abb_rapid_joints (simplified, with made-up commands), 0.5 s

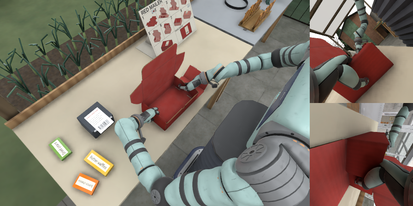R joints 19 44 -50 107 24 -28 -30, 444 -122 36, 77 -3 -64, 4 100 0, 0, tips 13 33 104, 18 42 105, 3 43 104. L joints 26 30 -26 73 125 -83 -65, 430 119 34, -1 -45 -89, 4 89 -45, 15, tips 13 -27 103, 17 -54 105, 3 -55 105. Torso joints 305. Base. Camera 166 457 829, 33 -42 -84, -76 -65 3
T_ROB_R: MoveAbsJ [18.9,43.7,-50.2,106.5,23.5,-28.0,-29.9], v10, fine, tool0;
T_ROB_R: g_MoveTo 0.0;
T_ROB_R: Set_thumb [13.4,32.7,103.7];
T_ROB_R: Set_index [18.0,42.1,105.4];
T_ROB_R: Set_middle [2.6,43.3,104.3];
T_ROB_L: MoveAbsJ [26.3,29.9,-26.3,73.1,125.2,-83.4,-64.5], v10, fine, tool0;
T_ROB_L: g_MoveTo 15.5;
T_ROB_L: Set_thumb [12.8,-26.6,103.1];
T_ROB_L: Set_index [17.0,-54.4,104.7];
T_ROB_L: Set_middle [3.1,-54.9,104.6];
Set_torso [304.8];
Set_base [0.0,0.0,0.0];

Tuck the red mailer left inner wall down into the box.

T_ROB_R: MoveAbsJ [18.7,43.2,-50.1,105.3,22.5,-26.8,-30.5], v10, fine, tool0;
T_ROB_R: g_MoveTo 0.2;
T_ROB_R: Set_thumb [20.4,57.7,91.7];
T_ROB_R: Set_index [15.8,23.4,95.3];
T_ROB_R: Set_middle [3.7,36.7,101.1];
T_ROB_L: MoveAbsJ [27.3,29.1,-27.2,70.1,123.4,-83.4,-65.7], v30, fine, tool0;
T_ROB_L: g_MoveTo 0.0;
T_ROB_L: Set_thumb [14.9,-42.7,97.0];
T_ROB_L: Set_index [17.4,-42.9,100.6];
T_ROB_L: Set_middle [3.6,-50.1,102.7];
Set_torso [304.0];
Set_base [0.0,0.1,0.0];
